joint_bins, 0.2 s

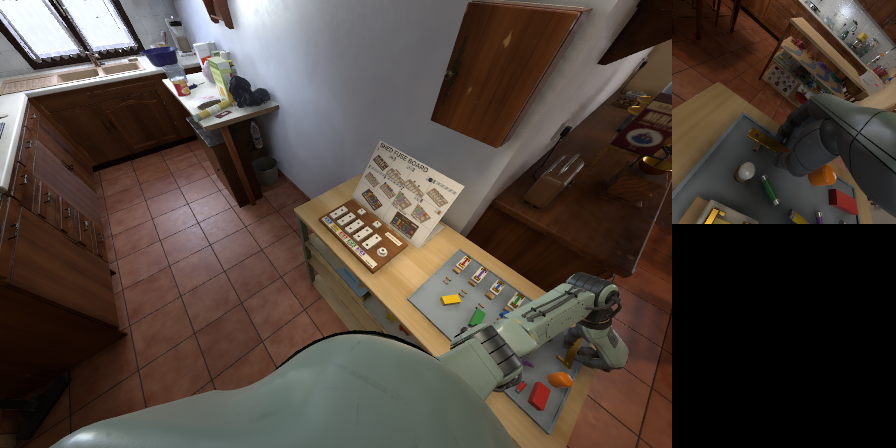R joints 48 45 53 -35 -87 73, 468 -602 867, 0 0 -100, -54 -84 0, 13, tips 19 39 149, 31 70 150, 8 72 150, -14 51 67. Torso joints 637. Base. Camera 104 24 1614, 62 21 -76, 32 -95 0

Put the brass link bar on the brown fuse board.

123 118 161 129 114 111 0 128 128 128 128 128 128 128 128 128 128 128 128 128 128 128 128
